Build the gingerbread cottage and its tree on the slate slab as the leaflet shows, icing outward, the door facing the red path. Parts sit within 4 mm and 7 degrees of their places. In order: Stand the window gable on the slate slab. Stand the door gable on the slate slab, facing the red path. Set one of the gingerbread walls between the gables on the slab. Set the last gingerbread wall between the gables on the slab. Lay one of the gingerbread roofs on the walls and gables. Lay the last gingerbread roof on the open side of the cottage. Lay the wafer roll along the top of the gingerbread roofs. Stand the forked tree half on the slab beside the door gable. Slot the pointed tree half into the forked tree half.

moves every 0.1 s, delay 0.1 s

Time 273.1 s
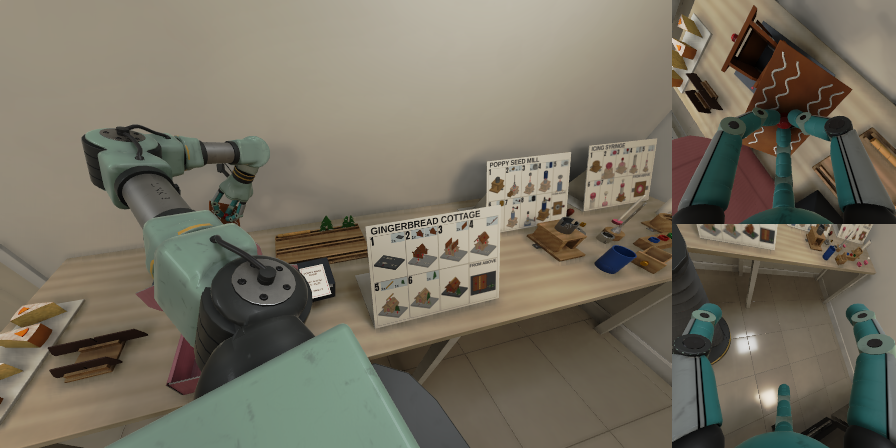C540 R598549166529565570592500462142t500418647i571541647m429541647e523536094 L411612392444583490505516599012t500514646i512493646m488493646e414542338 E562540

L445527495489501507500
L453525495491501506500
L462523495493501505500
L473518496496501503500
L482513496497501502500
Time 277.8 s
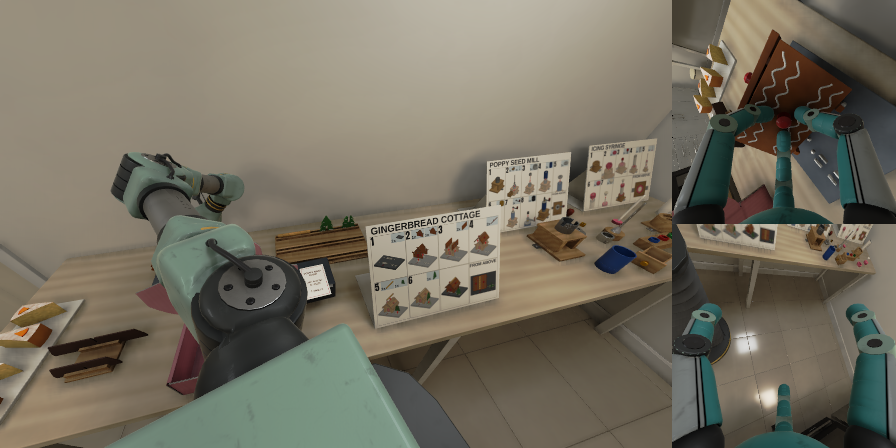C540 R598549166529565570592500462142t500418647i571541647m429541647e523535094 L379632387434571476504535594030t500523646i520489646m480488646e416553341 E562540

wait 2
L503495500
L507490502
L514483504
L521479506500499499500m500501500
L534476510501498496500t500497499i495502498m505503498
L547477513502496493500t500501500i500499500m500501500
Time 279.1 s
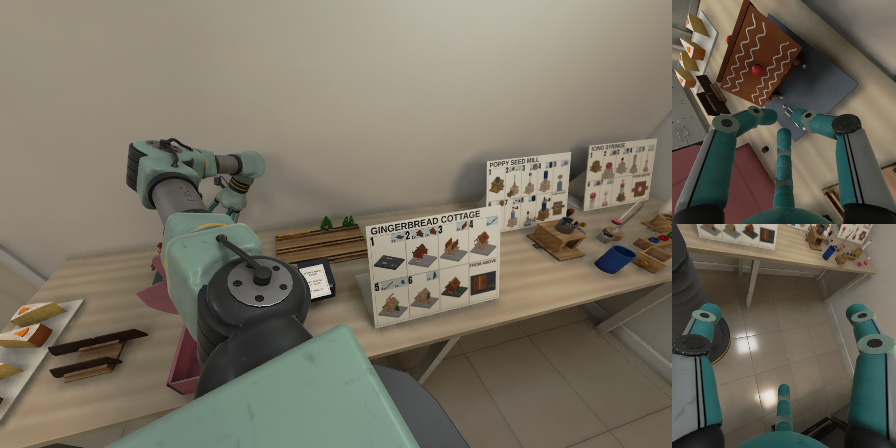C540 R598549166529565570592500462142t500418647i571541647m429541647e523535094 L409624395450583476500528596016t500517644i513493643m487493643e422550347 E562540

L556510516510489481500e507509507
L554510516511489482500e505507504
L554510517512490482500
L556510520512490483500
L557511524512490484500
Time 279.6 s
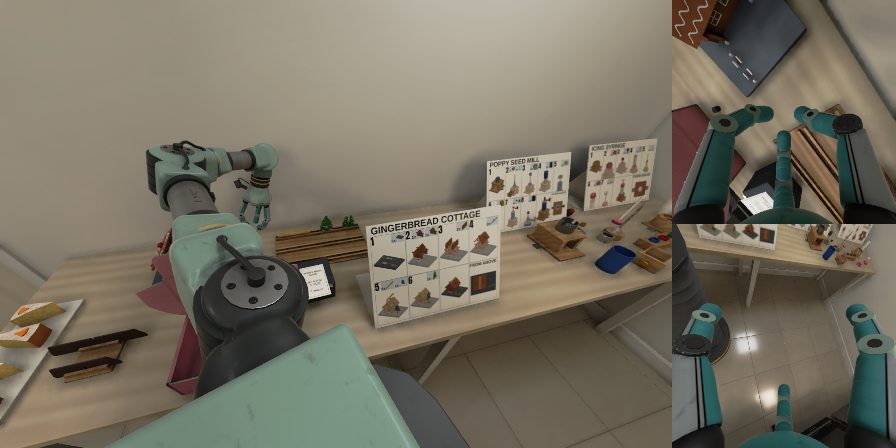C540 R598549166529565570592500462142t500418647i571541647m429541647e523535094 L432629403475595483491515598029t500522646i519489647m481489646e425552350 E562540

L556515526511491486500
L551520526510492488500
L540525521508494491500
L528528516506496494500
L514526508504497496500
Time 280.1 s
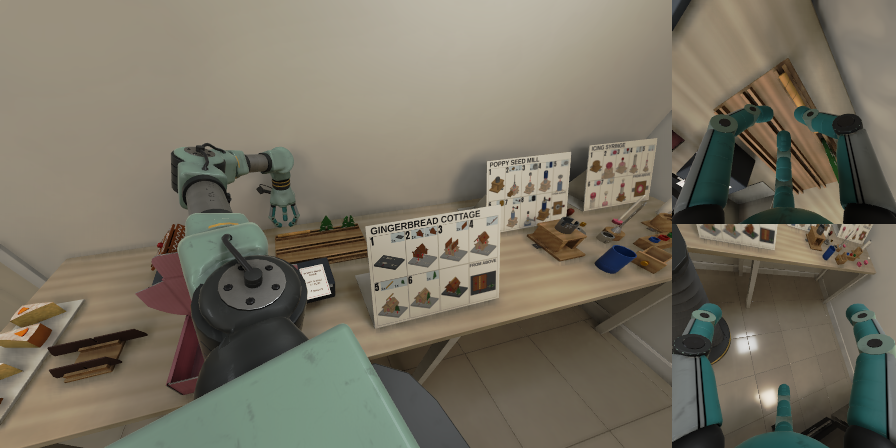C540 R598549166529565570592500462142t500418647i571541647m429541647e523535094 L457638415497600497479502598029t500522646i519489647m481489647e434556356 E562540

L506520503
L501511500
L500504499501500499500
hold
hold
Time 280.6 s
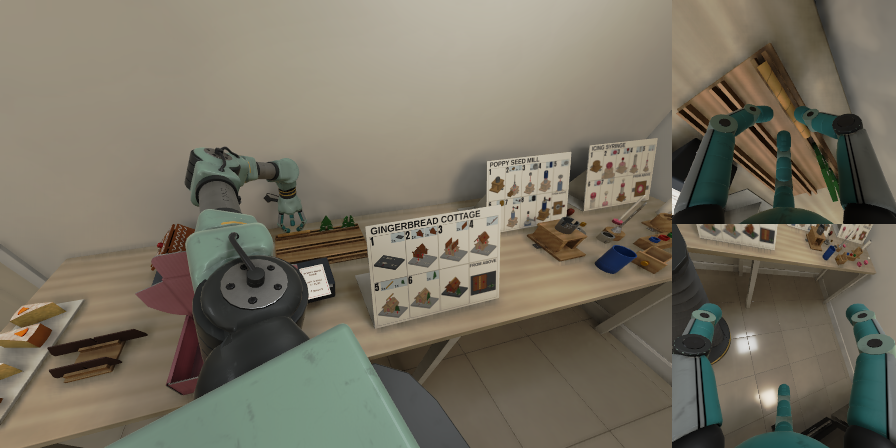C540 R598549166529565570592500462142t500418647i571541647m429541647e523535094 L459645417500600499477500597029t500522646i519489647m481489647e437557358 E562540

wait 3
L499498499
hold
hold
L499503499
L499508499
L499515499500499501500
L500518499
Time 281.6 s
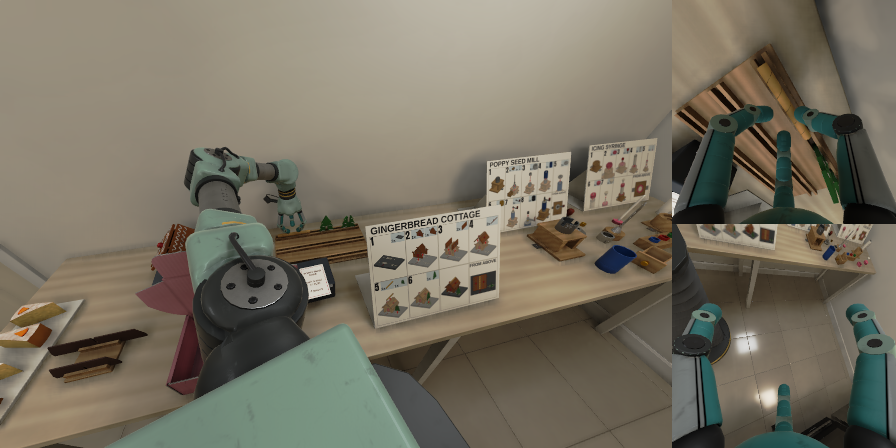C540 R598549166529565570592500462142t500418647i571541647m429541647e523535094 L459647417500600500477500597029t500522646i519489647m481489647e437557358 E562540

L500516499
L499512499
hold
L499501499
hold
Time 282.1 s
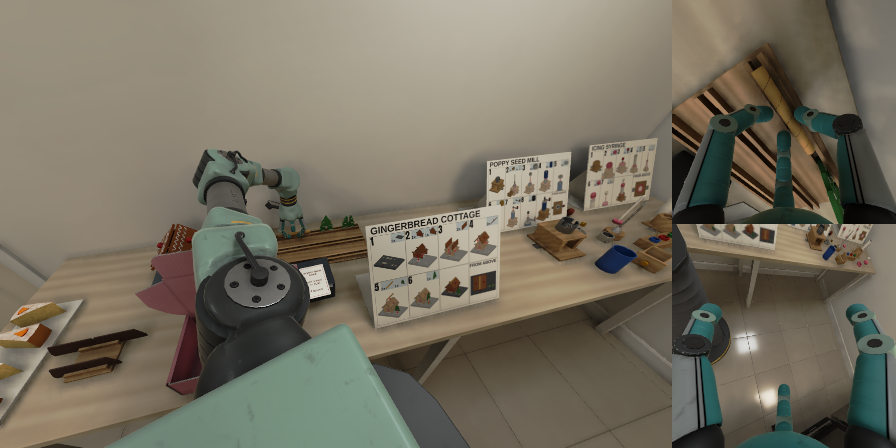C540 R598549166529565570592500462142t500418647i571541647m429541647e523535094 L459653417499600500476500597029t500522646i519489647m481489647e440559359 E562540

Lt500496500i496502500m503502500
Lt500495500i496503500m504503500
Lt500495500i495503500m504503500
Lt500501500i495503500m504503500
Lt500501500i495503500m505503500
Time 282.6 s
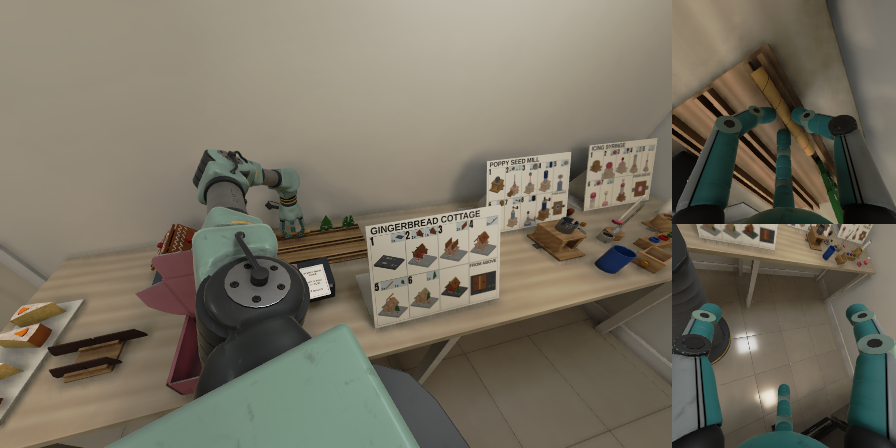C540 R598549166529565570592500462142t500418647i571541647m429541647e523535094 L459653417499600500476500597021t500519647i515491647m484490647e440559359 E562540

Li495503500m505504500
Li495503500m506504499
Li495503500m507505499
Li494503499m507506498
Li494504499m507506498
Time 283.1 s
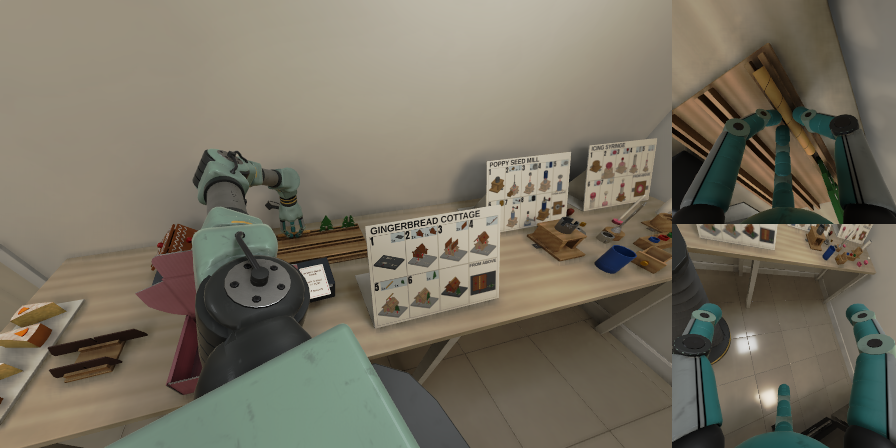C540 R598549166529565570592500462142t500418647i571541647m429541647e523535094 L459653417499600500476500597015t500520647i509494648m489491648e440559360 E562540

Lt500498499i496503499
Lt500495498i496503497m506506496
Lt500491497i492505494m510508493
Lt500492497m509508493
Lt500492497m509508494
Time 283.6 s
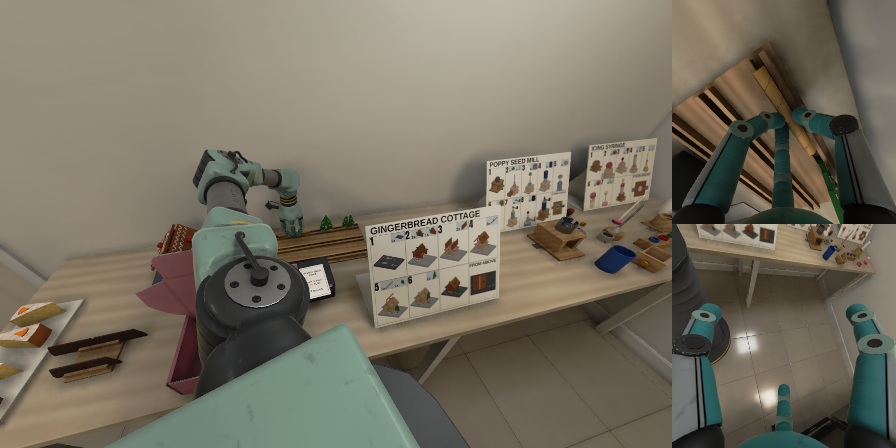C540 R598549166529565570592500462142t500418647i571541647m429541647e523535094 L459653417499600500476500597008t500519647i505496646m493493647e440559359 E562540

hold
hold
L500499499
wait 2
L500493499
L499487499
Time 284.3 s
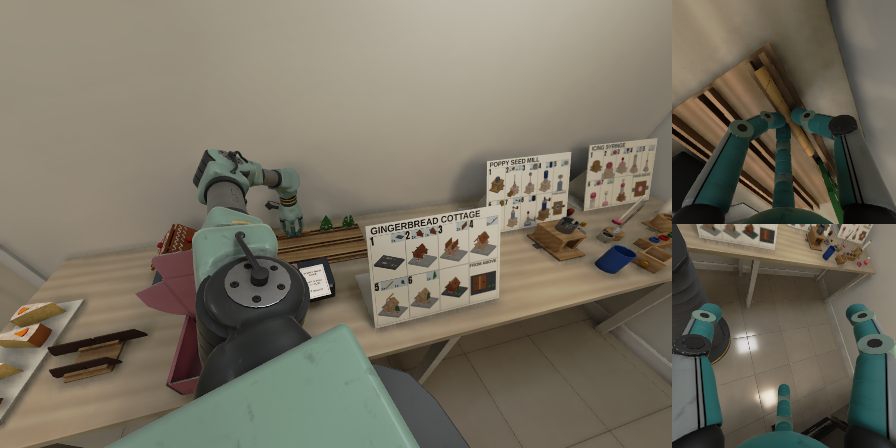C540 R598549166529565570592500462142t500418647i571541647m429541647e523535094 L459653417499600500476500597006t500518646i505497646m494495646e440559359 E562540

L496475498500497500500
L489465495500493500500
L475459490500488500500e466489481
L460459485500484500500e459490473
L450465481500480500500
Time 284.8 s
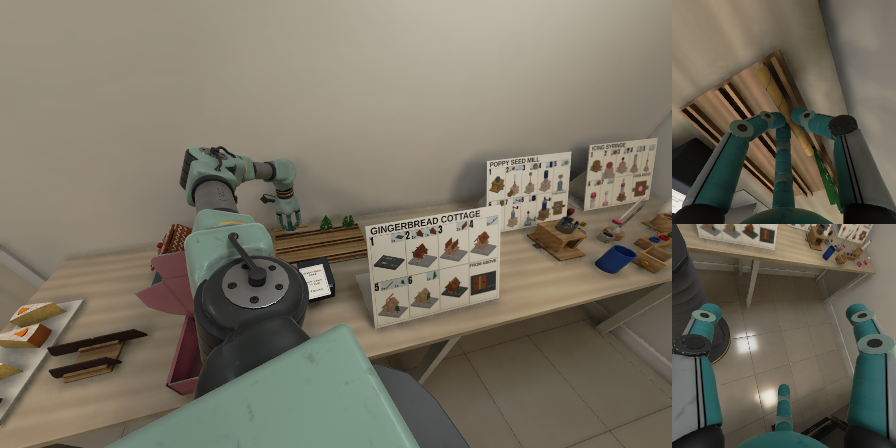C540 R598549166529565570592500462142t500418647i571541647m429541647e523535094 L456643416499600500470500595006t500518646i505497646m494495646e433556355 E562540

L448472480500478499500
L450478481500477500500
L454482483500476500500
L459484484499476500500
L462486485499476500500
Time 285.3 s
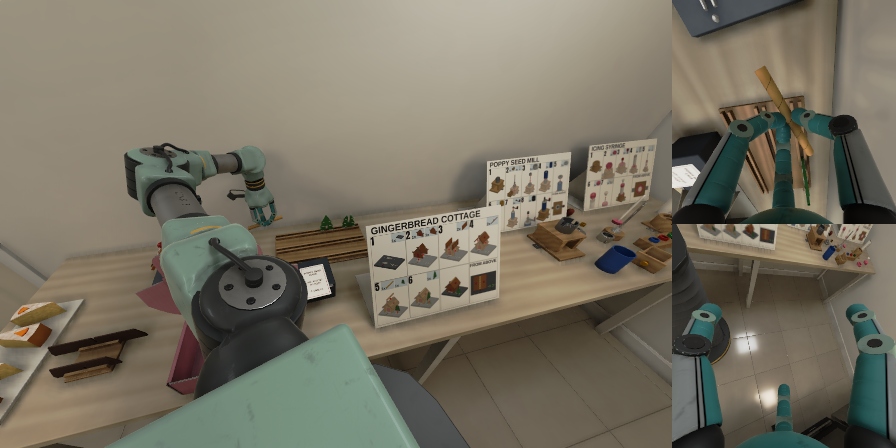C540 R598549166529565570592500462142t500418647i571541647m429541647e523535094 L433631407499600500438500579006t500518646i505497646m494495646e416550342 E562540

L464486486499477500500
L465487487500477500500
L466487487500477500500
L467487487500476500500
L467487487500476500500
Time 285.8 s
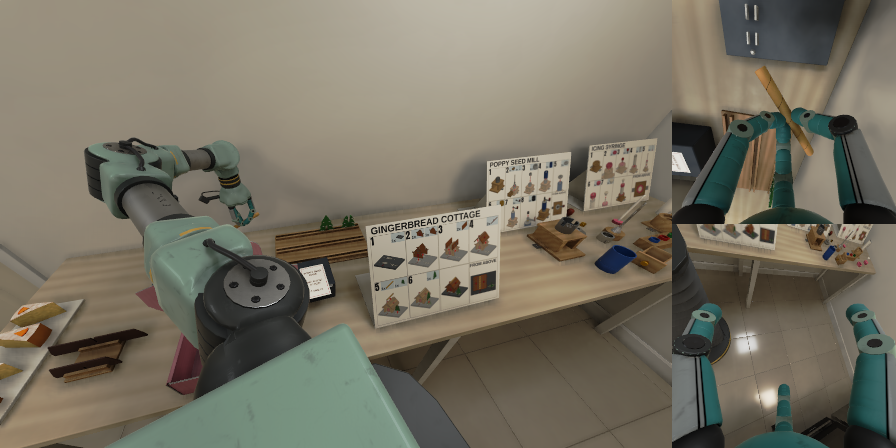C540 R598549166529565570592500462142t500418647i571541647m429541647e523535094 L418626402500600499417500555006t500518646i505497646m494495646e412546336 E562540

L466487487500476500500
L466487486500477500500
L465486486500477500500e491493486
L463486485500477500500e491494486
L461485485500476500500e492495487
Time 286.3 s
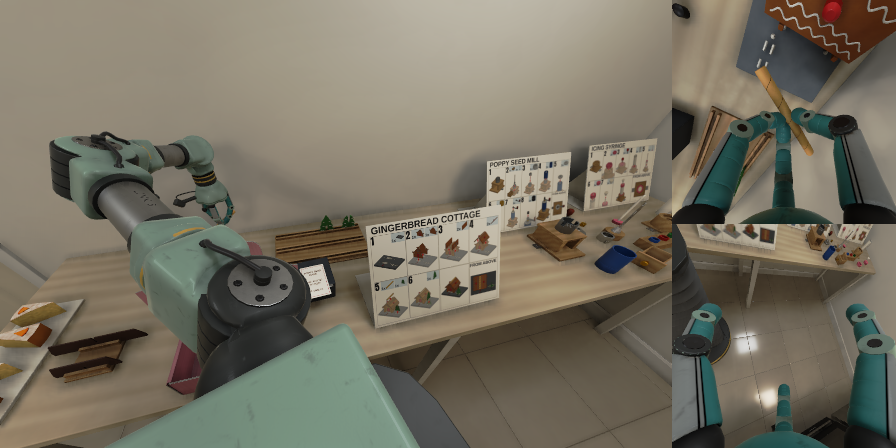C540 R598549166529565570592500462142t500418647i571541647m429541647e523535094 L404621396500600499403500522006t500518646i505497646m494495646e408541330 E562540

L456484483500476501500
L452483482500476501500
L447484480500478500500
L445488480500480500500
L451498482500484500500e495517496
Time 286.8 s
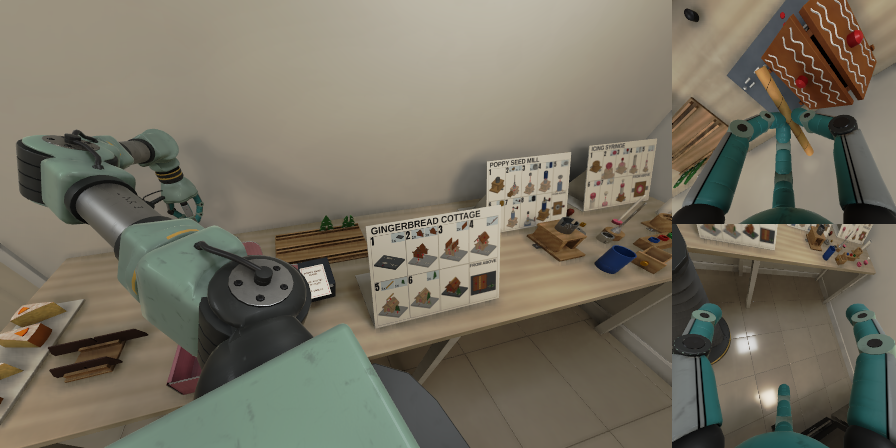C540 R598549166529565570592500462142t500418647i571541647m429541647e523535094 L382614388501600500401501484006t500518646i505497646m494495646e404540324 E562540

L462509486500487501500e495524500
L478516492500491500500e498522502
L490517496500494501500e499515503
L498510499e500507502
L501504500
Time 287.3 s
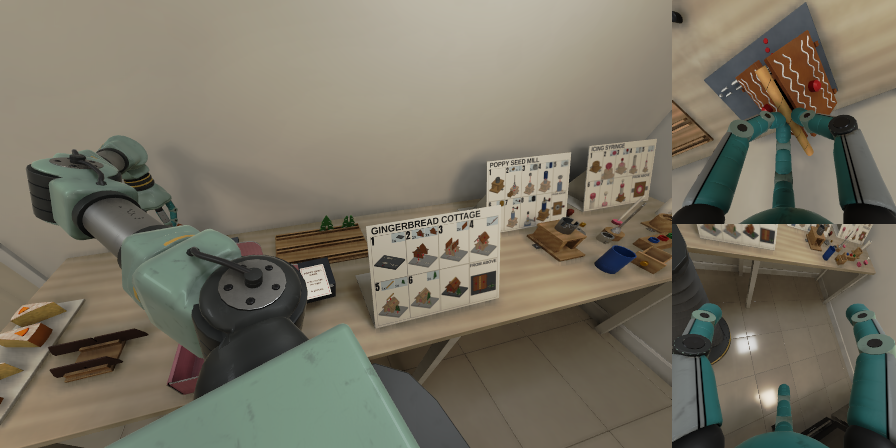C540 R598548166529565570592500462142t500418647i571541647m429541647e524536094 L369619383501600500405501468006t500518646i505497646m494495646e403548324 E562540

hold
hold
hold
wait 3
L502499500
hold
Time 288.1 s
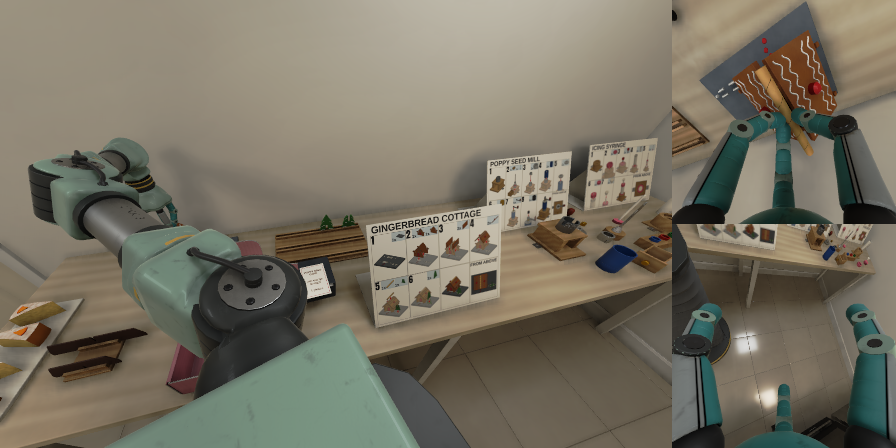C540 R598548166529565570592500462142t500418647i571541647m429541647e523535094 L369619383500600500405500468006t500518646i505497646m494495646e403547324 E562540

hold
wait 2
L501499499499498499500
L501500498498496499500
L501502499
L501504499499498500500
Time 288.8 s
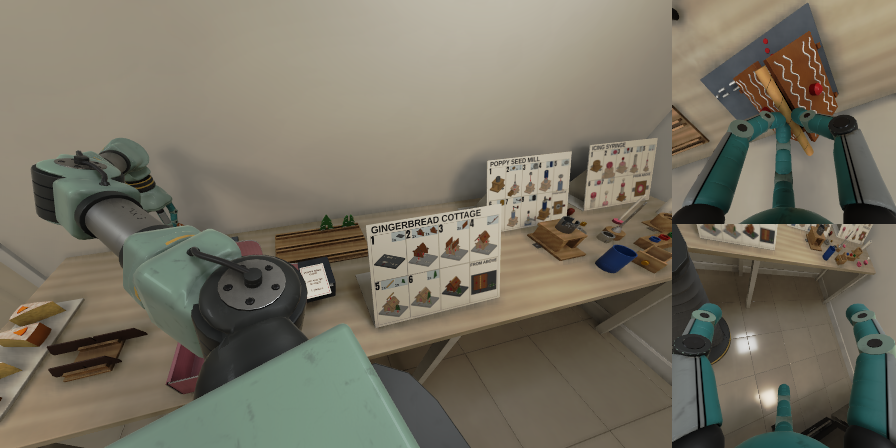C540 R598548166529565570592500462142t500418647i571541647m429541647e523535094 L369619383501600498406501465006t500518646i505497646m494495646e404548325 E562540

L501504500
L501504499
L501504500
L501504499
L501504499
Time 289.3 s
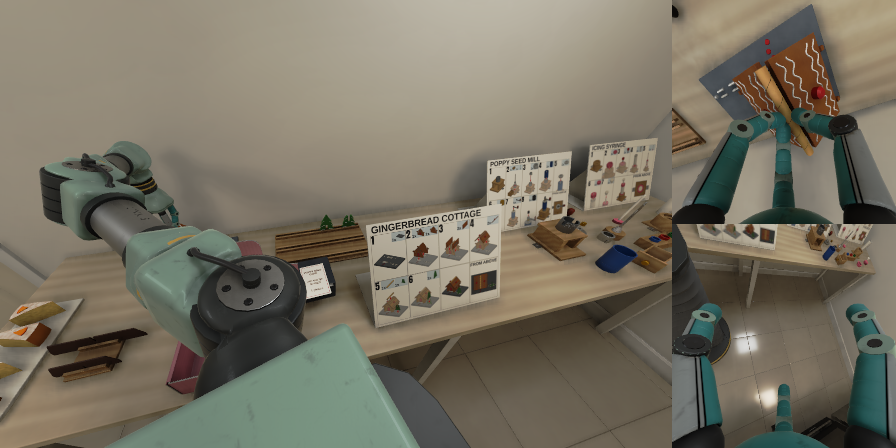C540 R598548166529565570592500462142t500418647i571541647m429541647e523535094 L369621383501600498407500464006t500518646i505497646m494495646e404549325 E562540

L501504499
hold
L501498500
L501498500
hold
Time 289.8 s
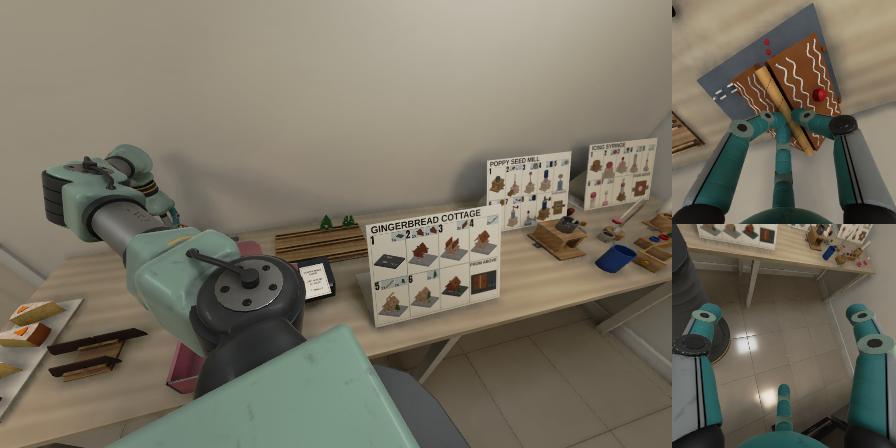C540 R598548166529565570592500462142t500418647i571541647m429541647e523535094 L369623383501600498407500464006t500518646i505497646m494495646e404550325 E562540

hold
hold
hold
Lt500494498m507505496
Lt500497499i497502498m503502498
Lt500501500i501500500m499500500
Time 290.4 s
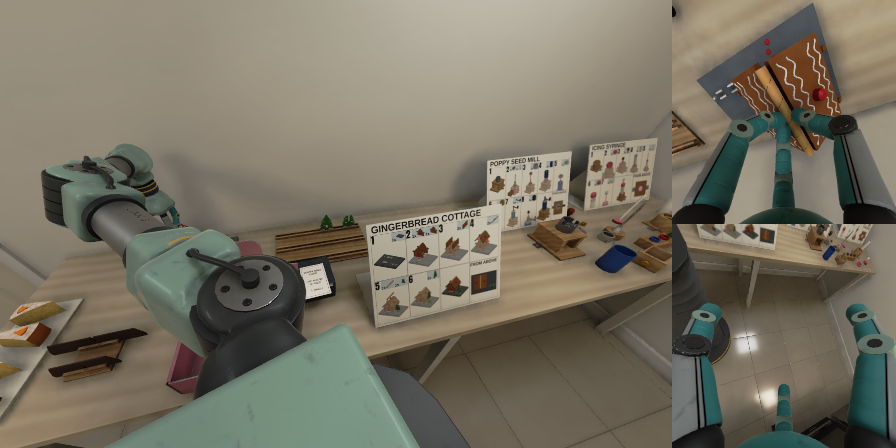C540 R598548166529565570592500462142t500418647i571541647m429541647e523535094 L369623383501600498407500464006t500518647i505497646m494495646e404550325 E562540

Lt500502500i502499500m498499500
Lt500503500i502499500m498499500
Lt500503500i503498500m497498500
Lt500504499i510494500m492495500
Lt500502500m492496500
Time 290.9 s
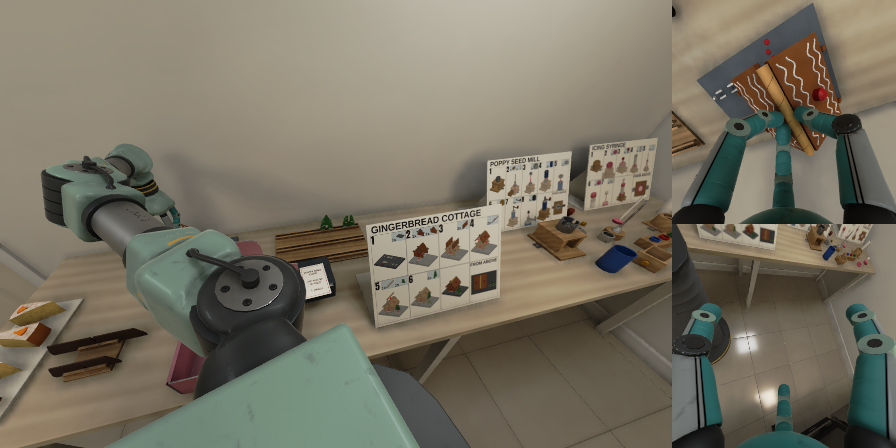C540 R598548166529565570592500462142t500418647i571541647m429541647e523535094 L369623383501600498407500464016t500523647i510494646m489493646e404550325 E562540

Lt500499500i507496501
Lt500496500
Lt500496500
Lm499500500
hold
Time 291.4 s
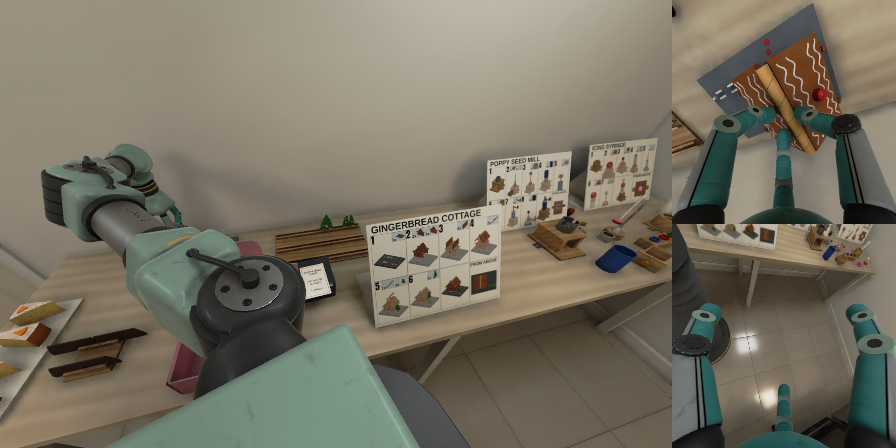C540 R598548166529565570592500462142t500418647i571541647m429541647e523535094 L369623383501600498407500464024t500521647i517490647m483490646e404550325 E562540

Lt500498500
hold
hold
L501494500t500500499i501499500m499499500
L501488500t500501499i502499500m498499500
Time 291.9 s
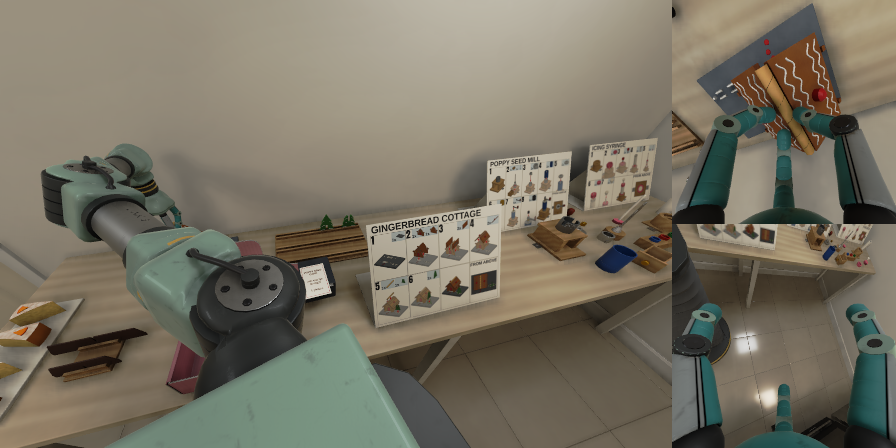C540 R598548166529565570592500462142t500418647i571541647m429541647e523535094 L369622383501600498407500464024t500520647i517490647m483490646e404550325 E562540

L501478500500502501500
L503471500499505503500
L510468502497510506500t500501500
L518471505496515509500
L525481508495518511500
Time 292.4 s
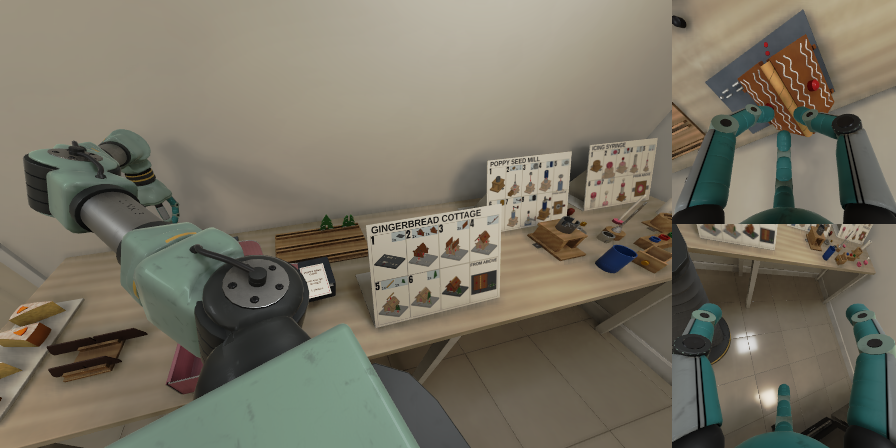C540 R598548166529565570592500462142t500418647i571541647m429541647e524535094 L372612384495600495404494474028t500522646i519489647m481489647e404541324 E562540

L527491510494520511500
L526499511493520511500
L525502512493520510500
L523504512492519510500
L523504512492519510500
